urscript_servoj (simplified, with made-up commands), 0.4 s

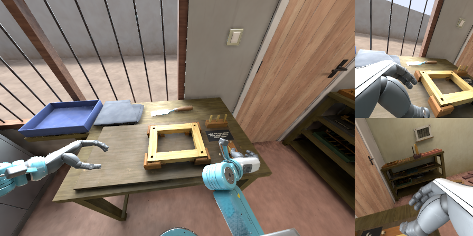R joints -5 2 -23 133 -70 -103 130, 367 -314 138, 75 -36 -55, -44 -90 -1, 39, tips 15 19 125, 21 73 126, 4 73 126. L joints -36 98 10 124 6 8 132, 407 230 180, -4 -82 -58, -100 5 0, 56, tips 15 -11 124, 21 -82 126, 4 -82 126. Torso joints 315. Base. Head -9 43. Camera 147 -12 576, 72 -11 -68, -15 -99 0
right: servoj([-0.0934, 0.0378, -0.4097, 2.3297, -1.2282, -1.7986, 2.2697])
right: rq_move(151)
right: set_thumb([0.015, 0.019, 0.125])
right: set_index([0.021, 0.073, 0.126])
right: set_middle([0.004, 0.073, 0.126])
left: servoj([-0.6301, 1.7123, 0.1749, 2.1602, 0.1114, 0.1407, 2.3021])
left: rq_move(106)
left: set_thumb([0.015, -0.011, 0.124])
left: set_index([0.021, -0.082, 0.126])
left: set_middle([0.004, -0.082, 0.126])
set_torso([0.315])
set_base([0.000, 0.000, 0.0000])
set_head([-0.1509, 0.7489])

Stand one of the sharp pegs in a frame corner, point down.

right: servoj([0.1137, 0.0869, -0.3702, 2.1799, -1.0293, -1.6612, 2.2234])
right: rq_move(183)
right: set_thumb([0.015, 0.025, 0.124])
right: set_index([0.021, 0.067, 0.125])
right: set_middle([0.004, 0.068, 0.125])
left: servoj([-0.6229, 1.7126, 0.1686, 2.1610, 0.1102, 0.1409, 2.3039])
left: set_index([0.021, -0.083, 0.126])
left: set_middle([0.004, -0.083, 0.126])
set_base([0.000, 0.000, -0.0001])
